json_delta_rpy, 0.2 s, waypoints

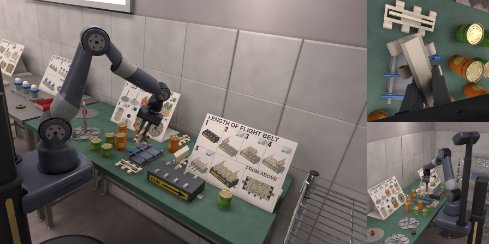R 387 -157 157, -16 30 -94, -44 83 34, 14. Base. Camera -426 -869 693, 79 48 -39, 56 -82 11

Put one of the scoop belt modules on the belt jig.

{"arm": {"position": {"x": -17.0, "y": -57.4, "z": 0.7}, "rotation": {"roll": -0.4, "pitch": 0.3, "yaw": -9.5}, "grip": 0.00}, "base": {"forward": 0.0, "left": -0.1, "turn_left": 0.0}}
